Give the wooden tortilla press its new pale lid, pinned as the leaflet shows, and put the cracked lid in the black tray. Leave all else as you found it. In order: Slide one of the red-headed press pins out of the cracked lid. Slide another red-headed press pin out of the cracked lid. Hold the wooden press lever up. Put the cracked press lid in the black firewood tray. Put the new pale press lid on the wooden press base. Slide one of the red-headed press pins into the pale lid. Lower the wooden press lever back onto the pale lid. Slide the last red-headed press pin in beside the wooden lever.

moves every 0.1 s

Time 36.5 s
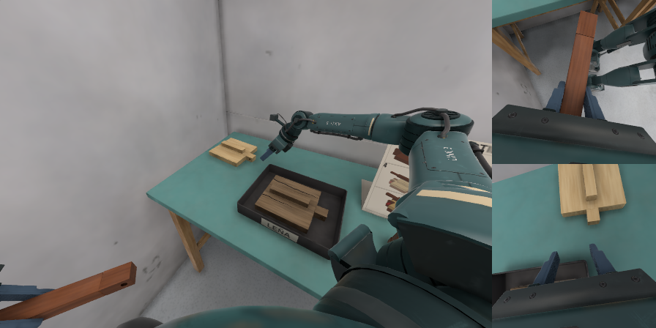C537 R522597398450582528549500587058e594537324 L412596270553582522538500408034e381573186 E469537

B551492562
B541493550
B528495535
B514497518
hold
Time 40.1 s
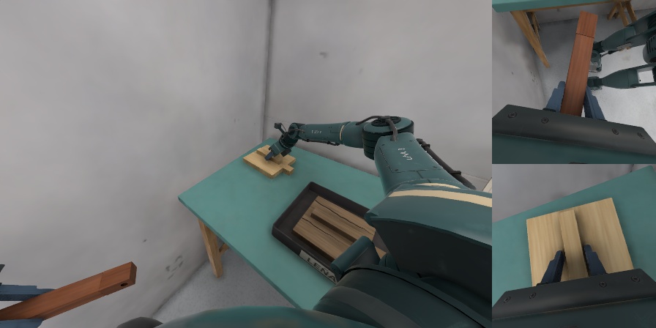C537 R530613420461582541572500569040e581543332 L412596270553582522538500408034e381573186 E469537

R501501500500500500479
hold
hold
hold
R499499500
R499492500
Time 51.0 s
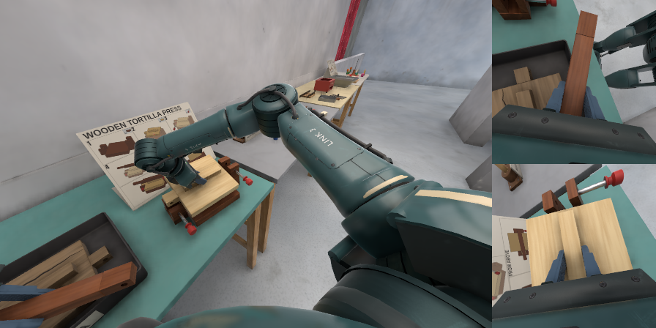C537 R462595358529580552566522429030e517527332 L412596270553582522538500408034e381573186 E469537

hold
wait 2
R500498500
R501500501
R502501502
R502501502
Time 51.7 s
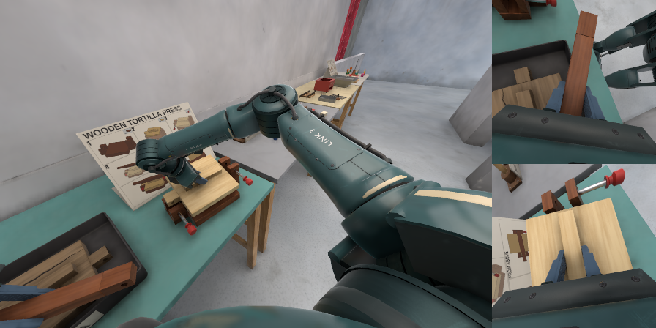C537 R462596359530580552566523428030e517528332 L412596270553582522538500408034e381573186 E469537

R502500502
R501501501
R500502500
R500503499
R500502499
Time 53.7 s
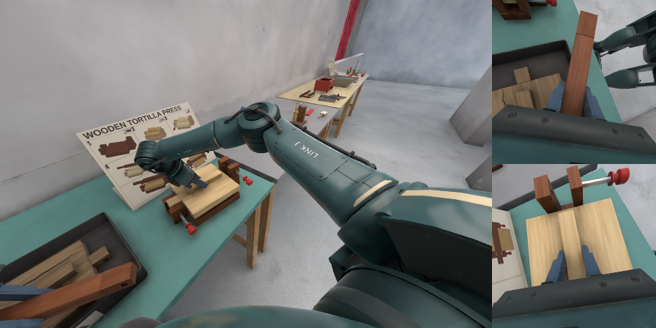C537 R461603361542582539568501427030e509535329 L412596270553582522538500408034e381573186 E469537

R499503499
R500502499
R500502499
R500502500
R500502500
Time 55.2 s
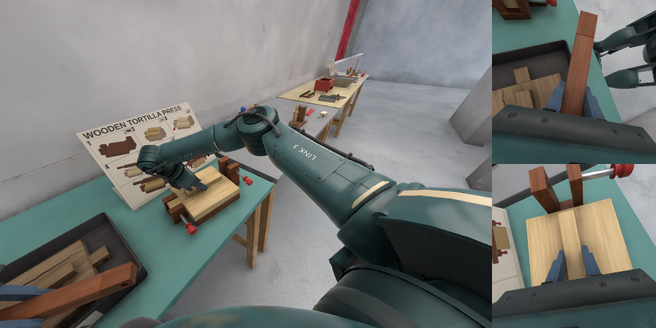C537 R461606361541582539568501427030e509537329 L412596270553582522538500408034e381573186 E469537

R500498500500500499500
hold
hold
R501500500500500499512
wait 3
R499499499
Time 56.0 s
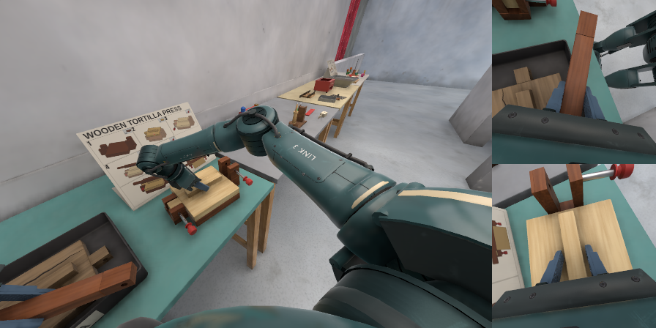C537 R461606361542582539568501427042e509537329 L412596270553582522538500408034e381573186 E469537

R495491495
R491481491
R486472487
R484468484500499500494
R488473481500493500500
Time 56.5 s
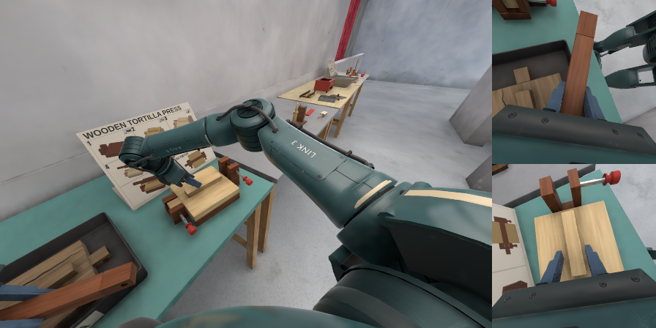C537 R456596356542582540568500427037e505532327 L412596270553582522538500408034e381573186 E469537

R495483480500487499500
R501493481499484498500
R504499482500482498500
R505502483500481498500
R505502483500481498500
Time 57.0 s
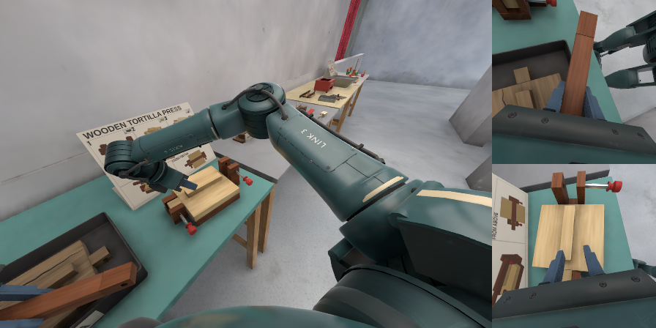C537 R456592346531581550586498450036e510526328 L412596270553582522538500408034e381573186 E469537

R505502483499482498500
R505503483499482498500
R504502483500482498500
R504502482500481498500
R505502482500481498500
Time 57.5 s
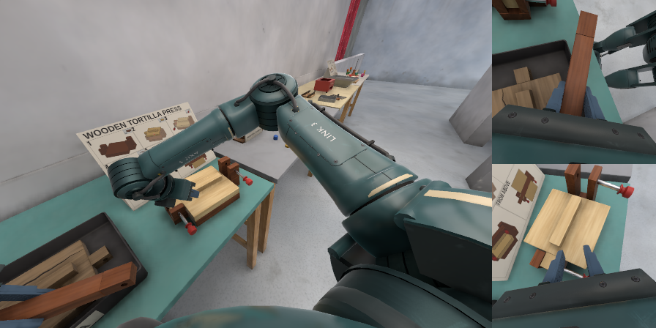C537 R458593337515580558598495481036e515523330 L412596270553582522538500408034e381573186 E469537

R505503482500481498500
R504502482500482498500
R504502482500482498500
R505503482500481498500e507494501
R505503481499481498500e506493500
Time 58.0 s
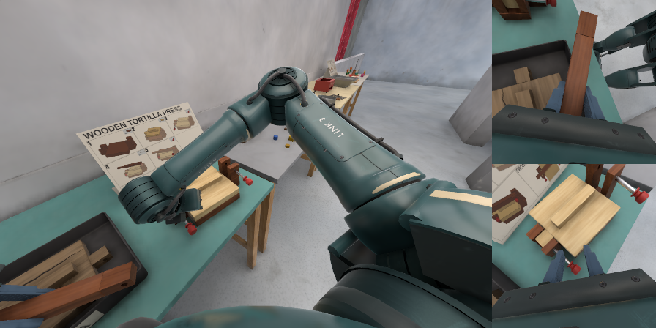C537 R461594327497579561598491515036e519520331 L412596270553582522538500408034e381573186 E469537

R504502481499482498500
R504502481500482498500
R504503481500481498500
R505502481500481498500
R505502481500481498500
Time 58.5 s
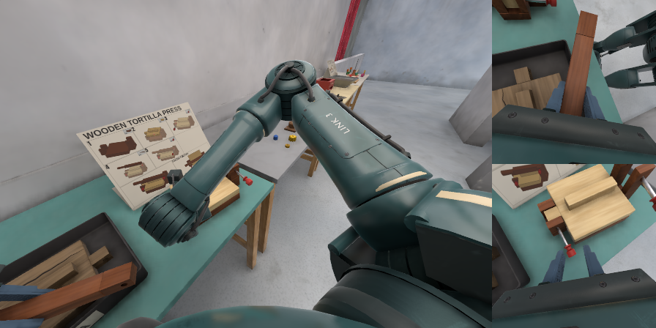C537 R463596317480580557587488547036e522518332 L412596270553582522538500408034e381573186 E469537

R504504482500482498500
R500512490500486498500
R496520500500490499500e499508502
R493522508500494499500
R494518509
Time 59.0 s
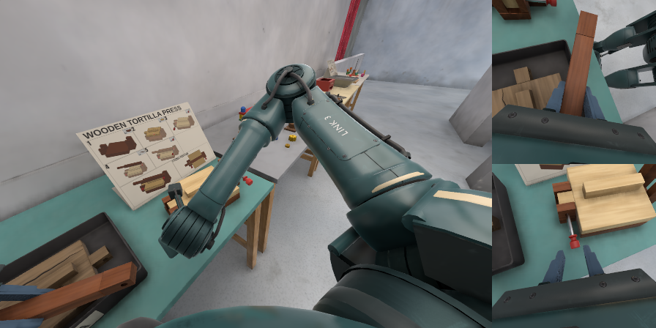C537 R462602314470580551574485566036e523520333 L412596270553582522538500408034e381573186 E469537

R496510506
R499504502
hold
hold
R498509505500499501497
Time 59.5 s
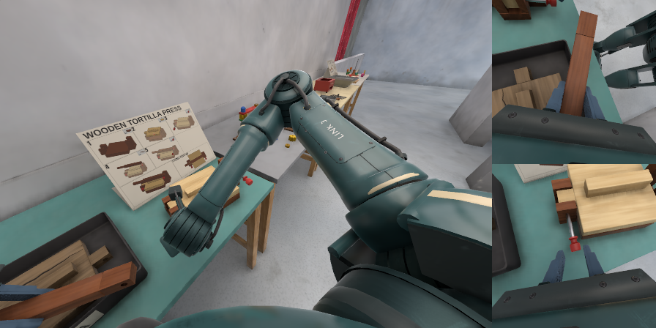C537 R461605316470580551573485566036e523522333 L412596270553582522538500408034e381573186 E469537

R496518510501497501500
R496519511
R497515509
R497511507500499501500
R497509505
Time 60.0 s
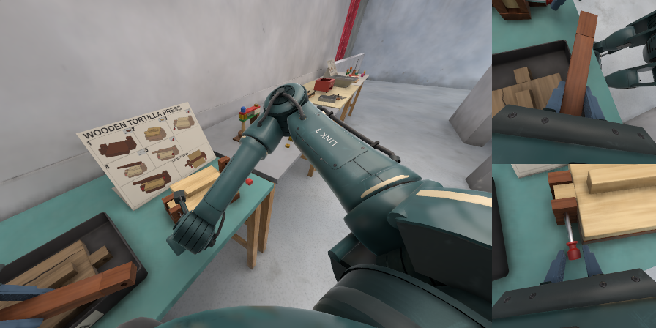C537 R459614321467580551571486569033e523528335 L412596270553582522538500408034e381573186 E469537

R498505503
hold
hold
R500500500500500500479
hold
hold
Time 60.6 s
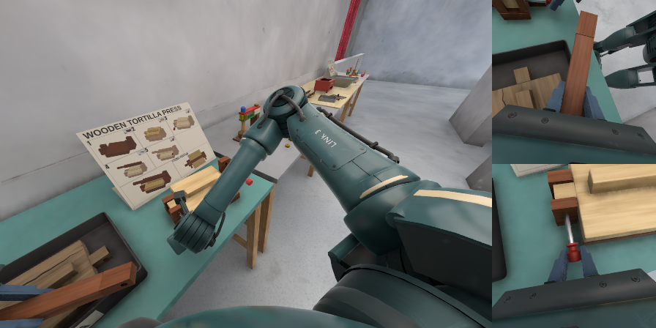C537 R459614321467580551571486569024e523529335 L412596270553582522538500408034e381573186 E469537

hold
R500500500500500499500e496496498
R500498500498501497500
R499496499496502496500
R499495499494502495500
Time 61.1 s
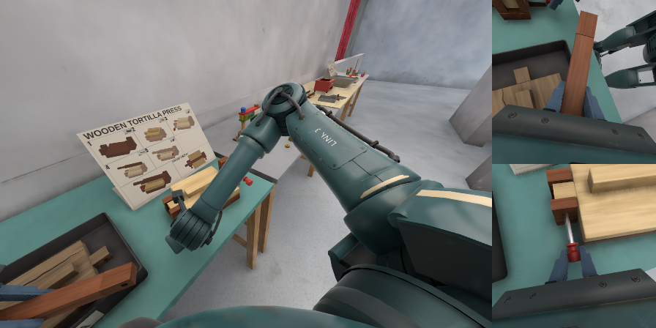C537 R459614321470582549572485568022e522527334 L412596270553582522538500408034e381573186 E469537

R498495500495502495500
R497496502497502497500
R496498503
R496499504
R496500504
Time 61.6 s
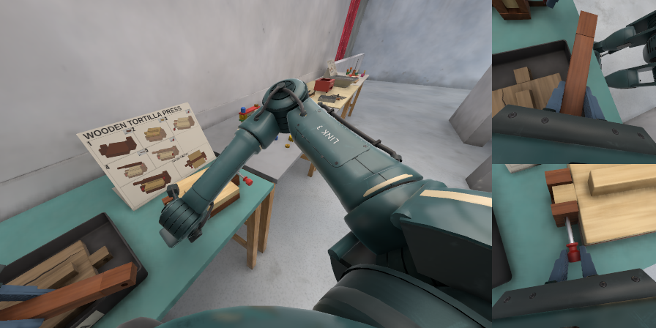C537 R457613322475586546573485567022e522526334 L412596270553582522538500408034e381573186 E469537

hold
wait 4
R501500500
hold
hold
R495500506
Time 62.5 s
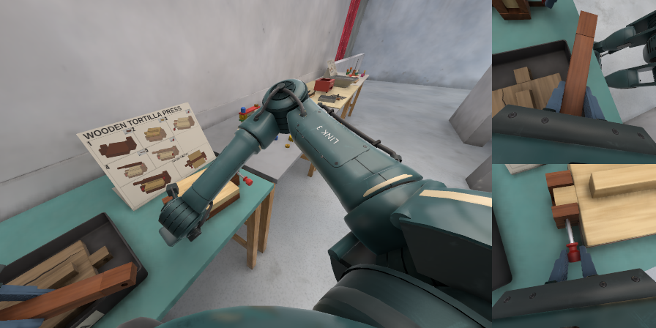C537 R457613322475585546572485567022e522526334 L412596270553582522538500408034e381573186 E469537

R489500512
R486500516
R487500515e496498498
R489500512
R492500509
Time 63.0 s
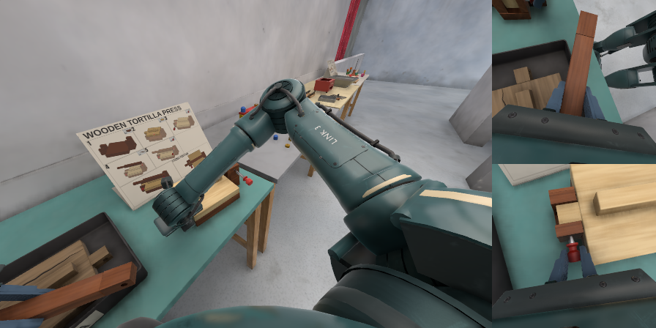C537 R451612329475586545572485567022e521526333 L412596270553582522538500408034e381573186 E469537

R494500507
R496500505
R498500503
R499500502500500500500
hold
hold
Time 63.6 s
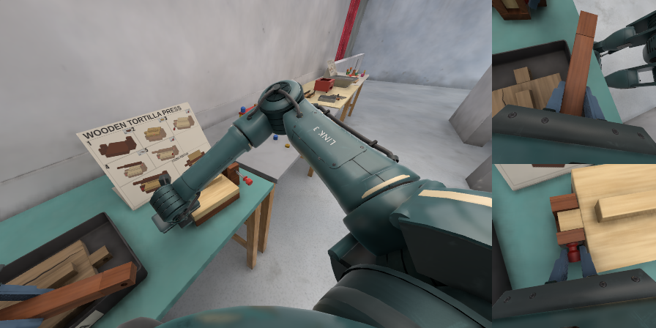C537 R449612331475586545573485567022e520526333 L412596270553582522538500408034e381573186 E469537

R500500500
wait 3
R500500500500500500510
R500500500500500500504
hold
R501497499
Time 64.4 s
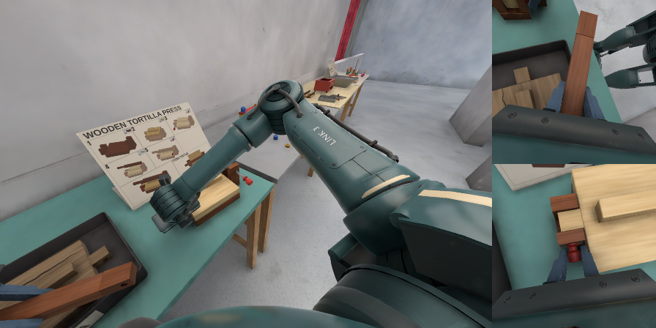C537 R449612331475586545573485567026e520526333 L412596270553582522538500408034e381573186 E469537

R502492497
R504487494
R505484492500500500510
R510480492500500501500
R517476495500500502500 L500499501
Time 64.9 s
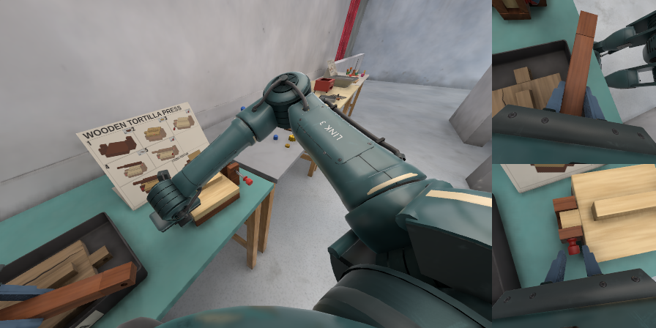C537 R451606328475586545573486567036e523522333 L412596270553582522538500408034e381573186 E469537

R530478504501500503500e535483505 L505497509501499500500
R541484513502500505500e550487507 L512495519501498501500
R548489519502499506500e563493506 L519493532502496502500
R550490520502499507500e570500502 L525491541503495502500
R549489520502500507500e577513498 L528489547504495502500
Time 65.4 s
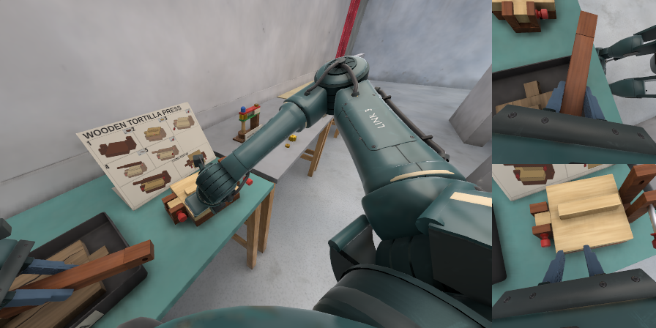C537 R469598333468582547573490568036e551517336 L418594279551582525542502409034e382578199 E469537

R548489520502500506500e583528492 L529488549504495502500
R546491525502500506500e585534483 L529488549503495502500
R543491531503500506500e578533473 L529489549503494502500
R543491532503500506500 L528489549504494502500
R544492528502499506500 L529489549504494502500
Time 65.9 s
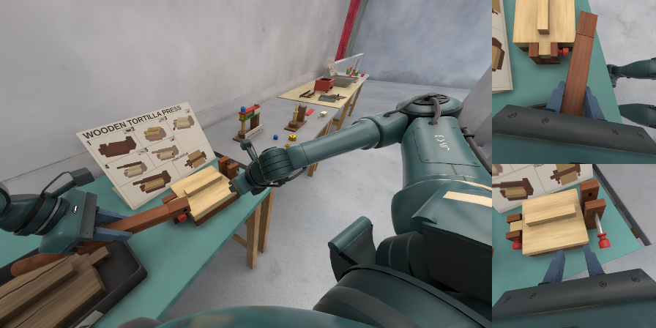C537 R496592348457575551573496568036e592532325 L434588307544583535551509414034e388580227 E469537

R541496521502500506500 L529488549504494502500
R533503514502500505500 L529488549504494502500
R516510509501500503500 L528489549504495502500
R501514508 L528489549504495502500
R495511505 L528489549504494502500
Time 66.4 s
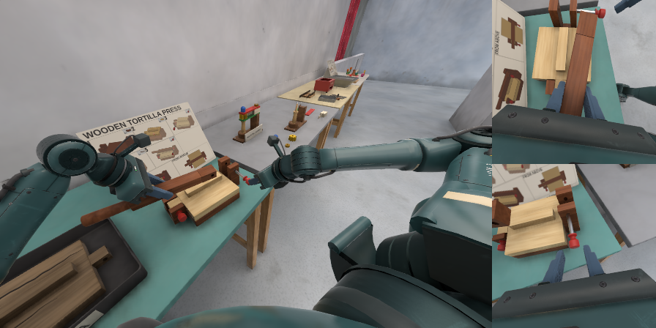C537 R508594355452570552573500568036e607540312 L450582333538582543558516420034e400575251 E469537

R497505502 L527488549505494502500
R499500500 L527489549505494502500e530480533
L525492547504495501500e531480529
L516506536503496501500e524490518
L504522522e513503506
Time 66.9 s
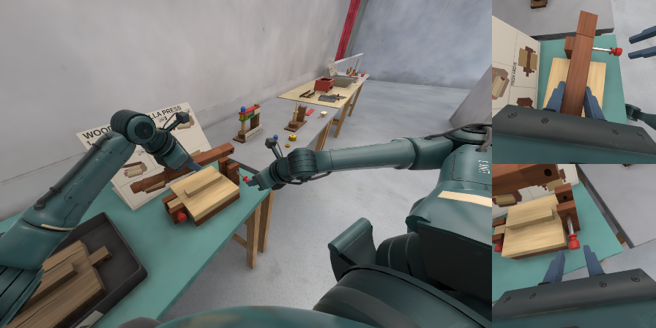C537 R507595356452570552573500568036e606539313 L463579356531580551564522427034e415566267 E469537

L496529510
L496525504
L498515501
hold
hold
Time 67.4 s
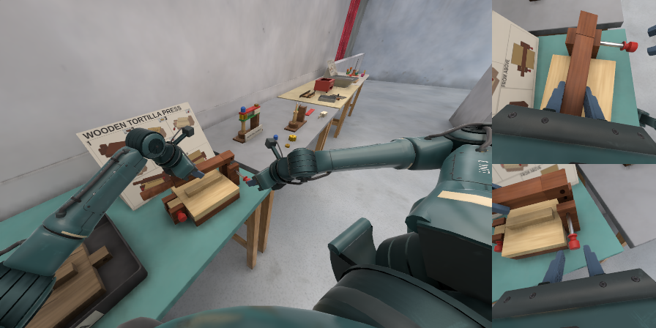C537 R507595356452570552573500568036e606539313 L462589359530580552565523427034e417571266 E469537

hold
L500500499
L500501499
L500502499
L500503499500499500500
L500503499
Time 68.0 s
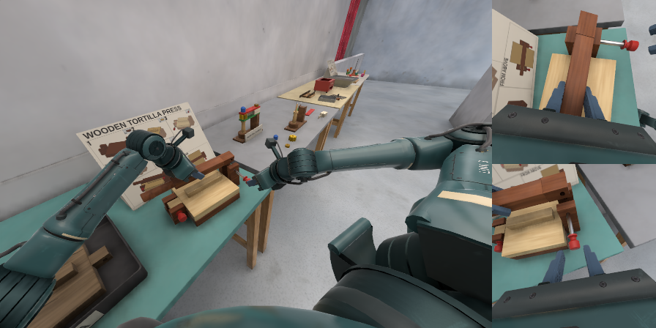C537 R507595356452570552573500568036e606539313 L462590359530580552566522428034e417571265 E469537

L500504500
L500504500
L500504500
L500503500
L500504500
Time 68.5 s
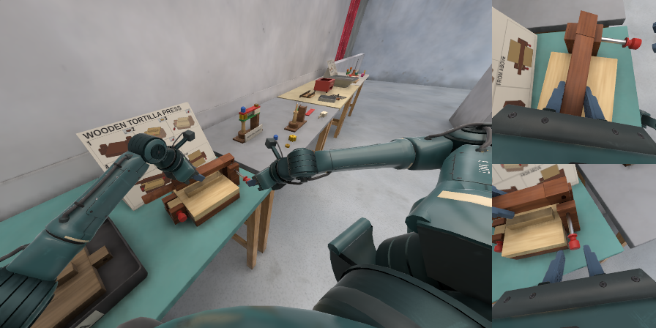C537 R507595356452570552573500568036e606539313 L462593359530580552566522428034e417572265 E469537

L500504499
L501502499
L501501498499500499500
L501501499496500496500
L501502499493500494500
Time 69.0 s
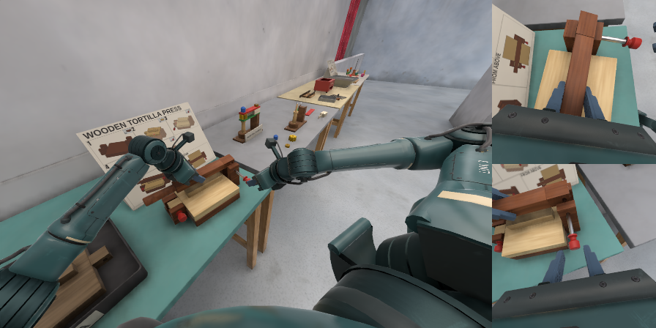C537 R507595356452570552573500568036e606539313 L463594358533580550567517428034e417573265 E469537

L501502500492501493500
L501502500492501493500
L501502499493501493500
L500502499494500495500
L500503499496501497500
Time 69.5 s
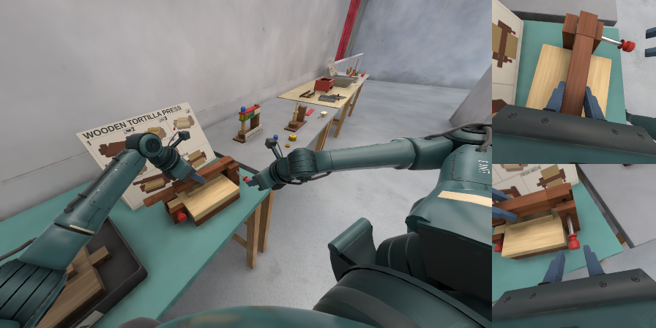C537 R507595356452570552573500568036e606539313 L463596358542582539568501427034e420571267 E469537

L500503500
L500505500
L500505500
L500505500
L500505500
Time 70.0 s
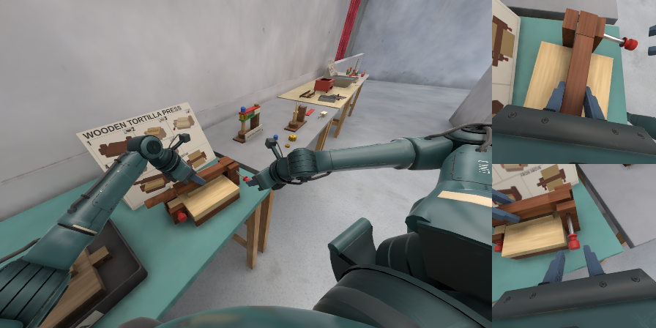C537 R507595356452570552573500568036e606539313 L463598359543582538567500426034e421572267 E469537

L500505499
L499504499
L500504499
L500504500
L500504500
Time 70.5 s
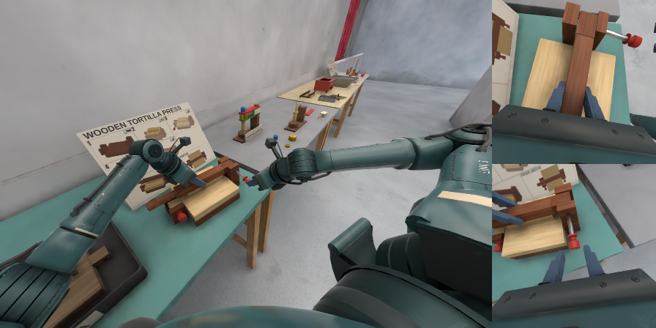C537 R507595356452570552573500568036e606539313 L462601359543582538567500426034e421573267 E469537

L500503500
L500502499
L500502499
L500499500
hold
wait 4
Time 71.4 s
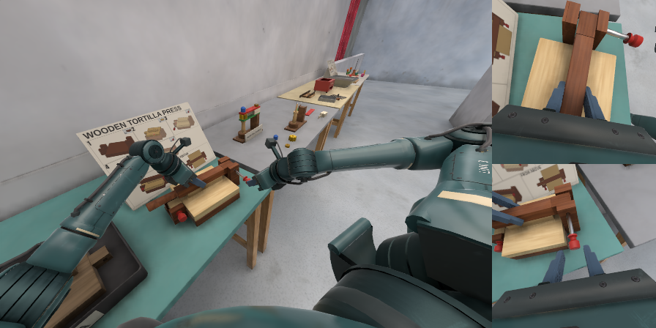C537 R507595356452570552573500568036e606539313 L462601359543582538567500426034e421573267 E469537

L500500500500500500512
hold
L500500499
L500501499
R500500500500500500497
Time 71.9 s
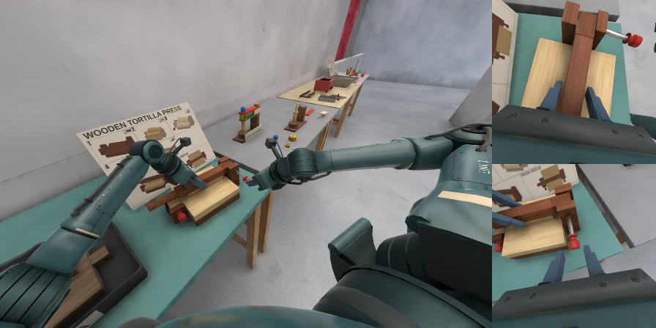C537 R507595356452570552573500568036e606539313 L463601359543582538567500426046e421573267 E469537

R497505505 L496493497
R493512510501499501500 L492484493
R491514511 L487474489
R492511509501499501500 L485469485500500500524
R494508506 L486465479
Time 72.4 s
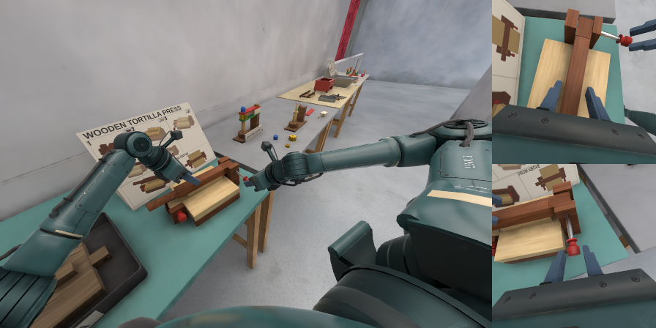C537 R505599359451569552573500569033e602539318 L459594355543582539567500426046e416572265 E469537

R495507505 L490463473
R497504504 L497466469
R499502502 L502471468
L505479473e488498493
L505485480
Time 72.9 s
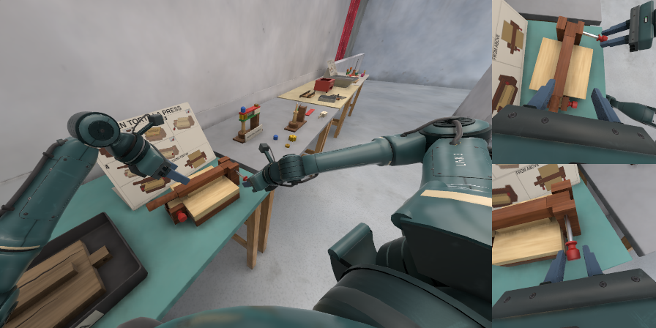C537 R503602362450569552572500569033e600539319 L456577340542582539567500426070e408571260 E469537

L503492489
hold
hold
R500500500500500500479
hold
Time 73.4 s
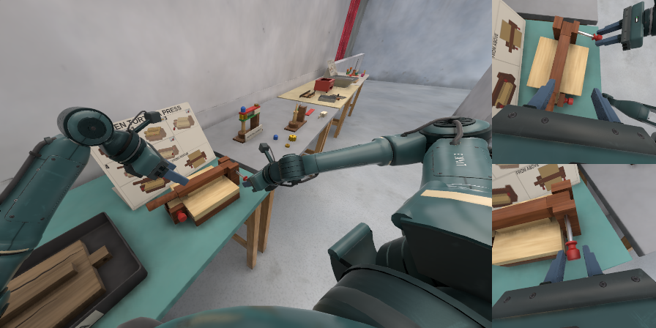C537 R503602361450569552572500569031e600539319 L457574337543582538567500426070e406570259 E469537

hold
hold
hold
R500498500498500498500
R499496500496501496500
